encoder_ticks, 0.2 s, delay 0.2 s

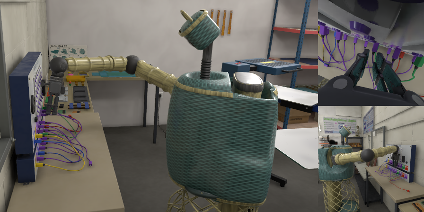R joints 103 37 87 95 -74 -78 33, 796 -58 170, 7 27 -96, 42 -88 -22, 21. Torso joints 551. Base. Camera 46 1353 694, 14 -95 -30, -99 -16 5
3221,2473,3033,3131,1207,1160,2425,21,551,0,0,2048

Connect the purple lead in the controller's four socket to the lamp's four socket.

3236,2494,3059,3214,1230,1123,2347,20,552,0,0,2048
